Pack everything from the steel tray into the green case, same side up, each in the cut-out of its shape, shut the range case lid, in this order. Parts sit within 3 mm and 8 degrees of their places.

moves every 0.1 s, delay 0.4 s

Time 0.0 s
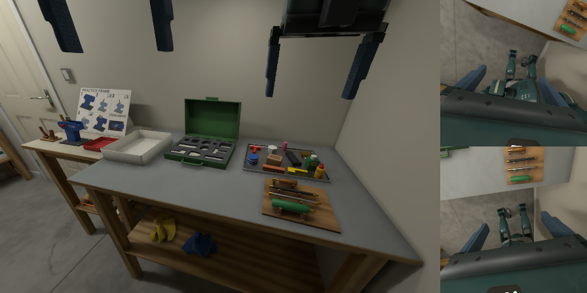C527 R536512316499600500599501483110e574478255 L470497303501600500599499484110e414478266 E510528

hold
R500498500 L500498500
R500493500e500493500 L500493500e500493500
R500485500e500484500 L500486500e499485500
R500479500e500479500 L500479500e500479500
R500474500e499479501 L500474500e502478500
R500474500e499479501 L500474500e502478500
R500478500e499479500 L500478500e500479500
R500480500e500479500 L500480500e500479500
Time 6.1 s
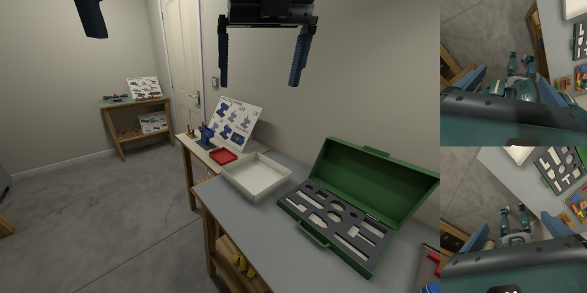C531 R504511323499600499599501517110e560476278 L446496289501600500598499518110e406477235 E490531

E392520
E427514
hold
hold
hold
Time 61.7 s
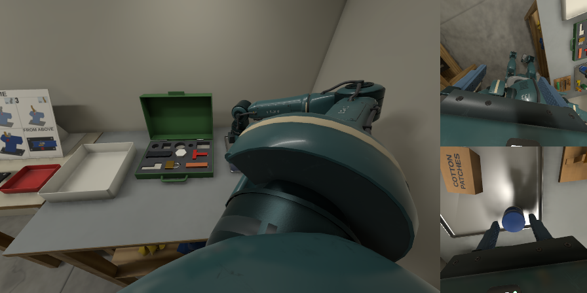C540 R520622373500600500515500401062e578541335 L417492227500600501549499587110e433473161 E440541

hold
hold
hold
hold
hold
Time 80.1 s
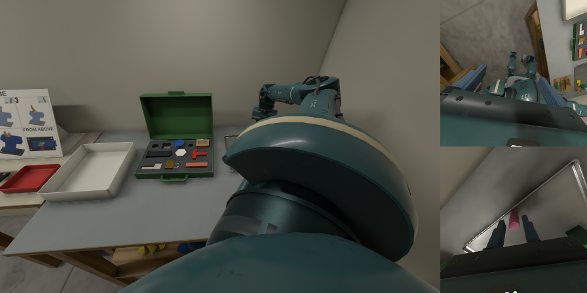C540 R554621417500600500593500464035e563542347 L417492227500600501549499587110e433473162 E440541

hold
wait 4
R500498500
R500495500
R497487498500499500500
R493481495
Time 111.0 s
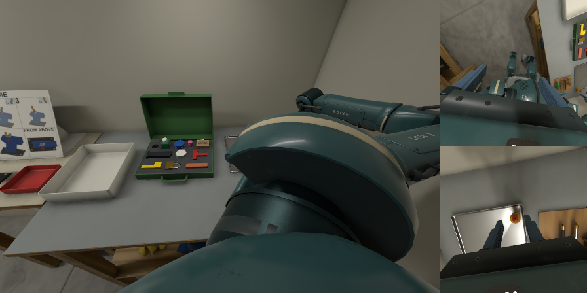C540 R587607369529596504515500401044e599539299 L417493227500600501549499587110e433473161 E440541

R499507500
R499514500
R500519500
R500521500e499509503
R500521500e499510503
R500521500e499508503
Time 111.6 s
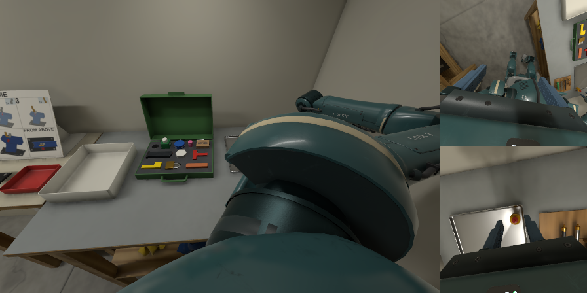C540 R587609369529596504515500401044e598540299 L417493227500600501549499587110e433473161 E440541

R500518500e499506503
R500513500
R500507500
hold
hold
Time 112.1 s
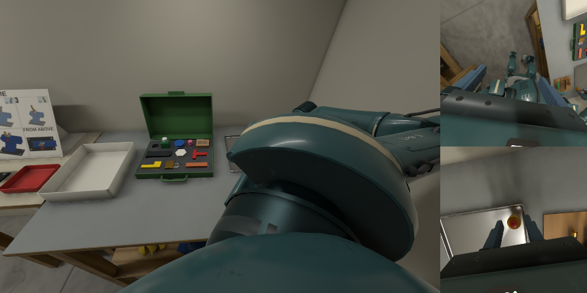C540 R587619369529596504515499401044e598543301 L417492227500600501549499587110e433473162 E440541

R500500500501500500480
hold
R500500499500500500500
hold
R500500500
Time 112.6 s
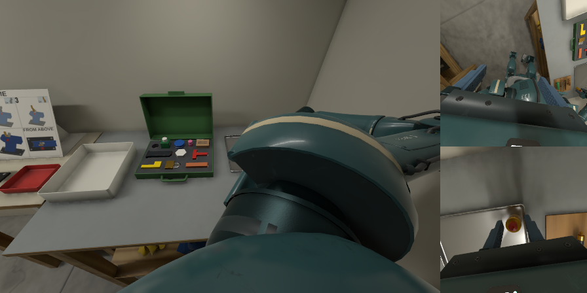C540 R587622369529596504515500401043e598544302 L417492227500600501549499587110e433473162 E440541

hold
hold
R500498500
R499495500
R498487500500499500500
R494481501500498500500
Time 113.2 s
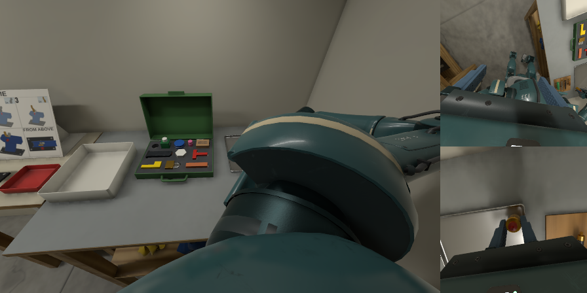C540 R587622368529596505515500401029e598544301 L417492227500600501549499587110e433473162 E440541

R481480502500495500500e499497503
R467484504500492500500
R455489507500489500500
R448492508499487500500e491500526
R445494508500486500500e488501530
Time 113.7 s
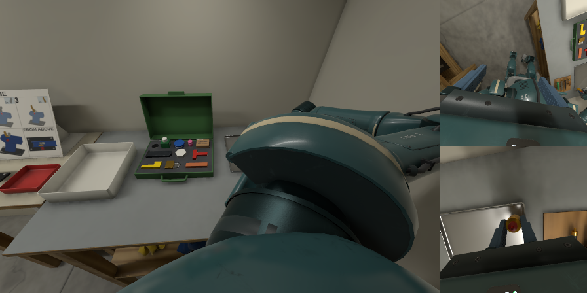C540 R583615369529596506519500402029e598542301 L417492227500600501549499587110e433473162 E440541

R445494508500486500500e486502531
R444494508500486500500e483501534
R444494508500486500500e479503535
R445495507500486500500e478502534
R445494508500486501500e473501535
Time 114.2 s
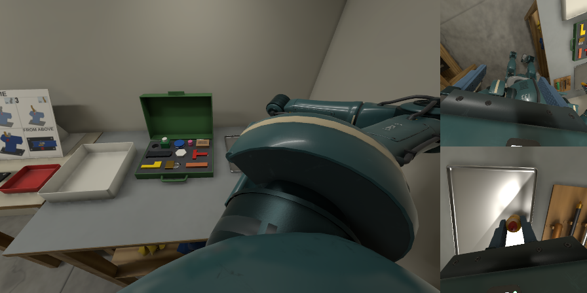C540 R557611373527595512541500409029e593541315 L417492227500600501549499587110e433473162 E440541

R445494508500486501500e471500534
R444494508500485500500e468500533
R445494508500485500500
R444494508500486500500
R445495508500486500500
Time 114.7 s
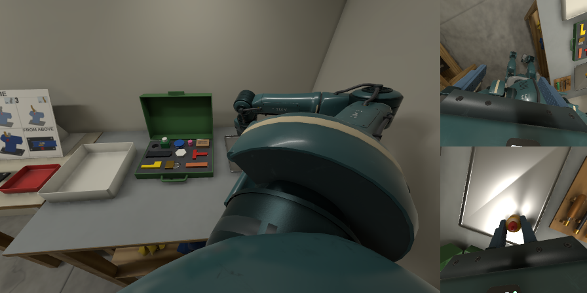C540 R528607378523596519563500422029e580542333 L417492227500600501549499587110e433473162 E440541

R444495507500486500500
R444494507500486501500
R445493508500486501500
R444494508500486501500
R445494507501486500500
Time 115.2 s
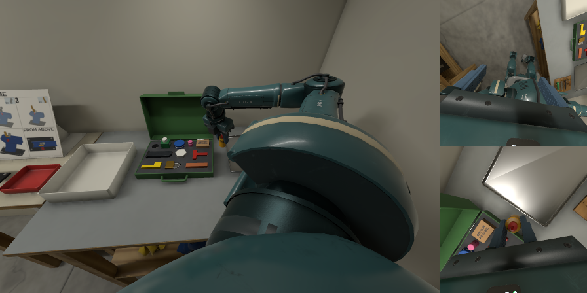C540 R498605382518595524581499441029e559541349 L417492227500600501549499587110e433473161 E440541

R445494507501486500500e454495510 Le500500501
R444494508501485500500
R444494508500486501500
R444496507500486501500
R444497507500485500500
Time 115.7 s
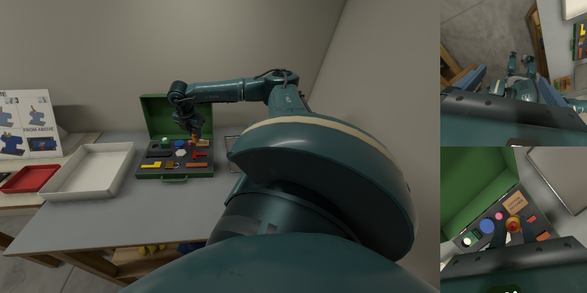C540 R472602386512596527592499461029e540541356 L417492227500600501549499587110e433473161 E440541

R445499507501486500500
R448503507501487500500
R454508506501488501500
R467516504500491501500
R482524503500495500500
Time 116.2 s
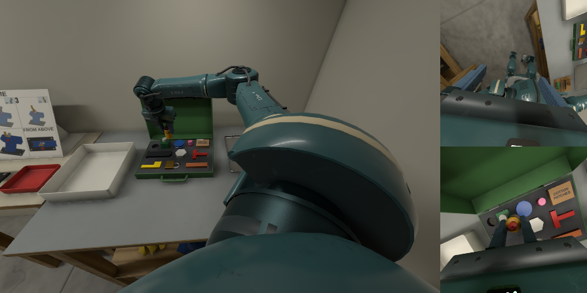C540 R439600391504596529599499489029e509540356 L417492227500600501549499587110e433473162 E440541

R493526502
R498523501
R500515500
R501508500
R500503500
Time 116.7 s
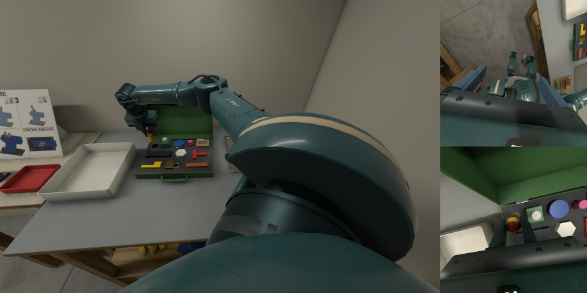C540 R424609393500596529600499502029e493544352 L417492227500600501549499587110e433473162 E440541

hold
hold
hold
R501501500
R501503500
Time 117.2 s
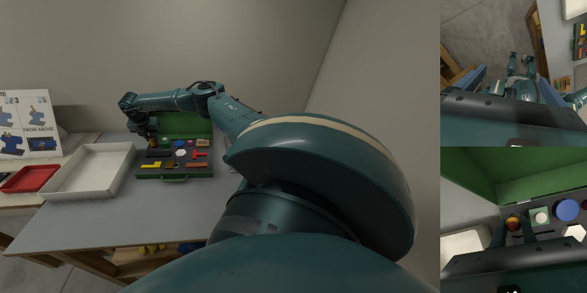C540 R424613393500596529600500502029e493547351 L417492227500600501549499587110e433473162 E440541

R500504500
R500505500
R500505500
R500505500
R500505500
R500505500
R500505500
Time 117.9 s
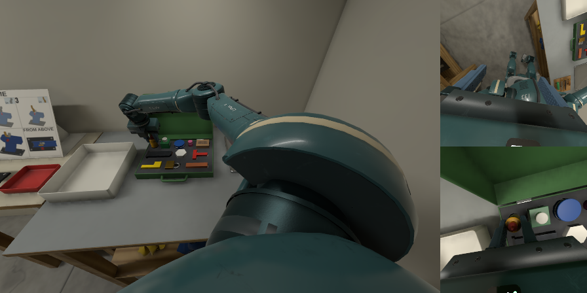C540 R424615393500596529600500502029e493548351 L417492227500600501549499587110e433473162 E440541

R500505500
R500505500
R500505500
R500505500
R500505500
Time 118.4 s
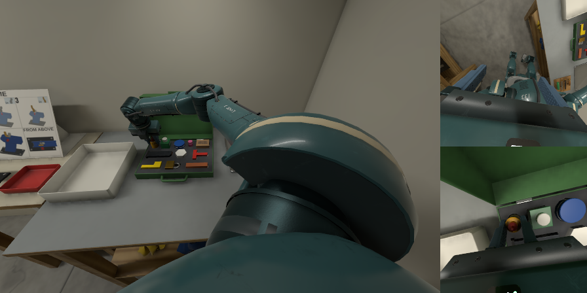C540 R424618393500596529600500502029e492549351 L417492227500600501549499587110e433473162 E440541

hold
R499501499
hold
R500500500
hold
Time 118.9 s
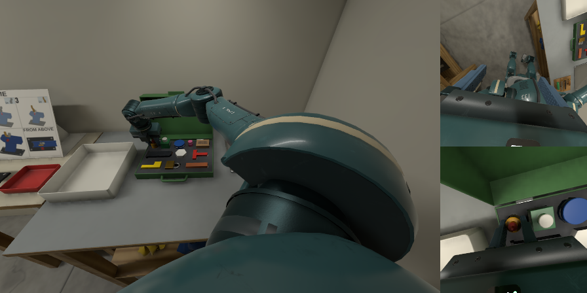C540 R424621393500596529600499502029e492550350 L417492227500600501549499587110e433473162 E440541

R500500500500500501510
R500500500500500500507
R500500500500500500500
hold
hold
hold
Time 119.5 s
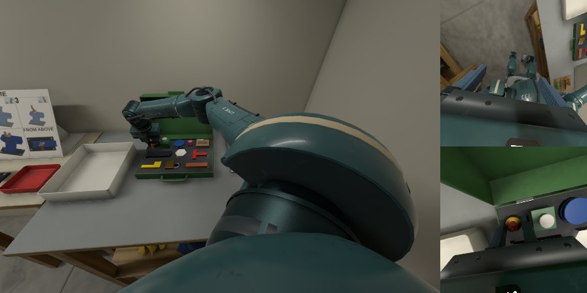C540 R424621393499596530600500502038e492550350 L417492227500600501549499587110e433473162 E440541

R500498500
R500495500
R500486500
R501476501500500500503
R503468502
R507464504500500500508
R513461508
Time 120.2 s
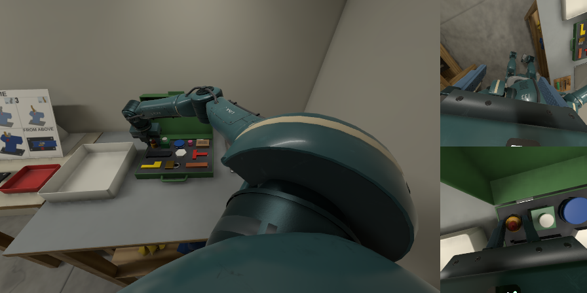C540 R424619393499596529600500502036e492549351 L417492227500600501549499587110e433473162 E440541

R520460512500500500510
R525459515
R527458517500500499511
R528458517e522482504
R528458516500500500511e522481503
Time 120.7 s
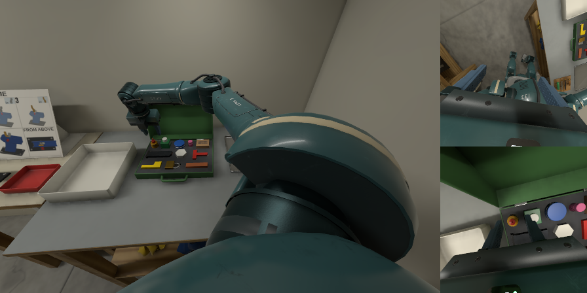C540 R428601395499596530600500503051e500540354 L417492227500600501549499587110e433473162 E440541

R528458517
R528458518500500500509
R525462518
R521466519
R515475521501501499500
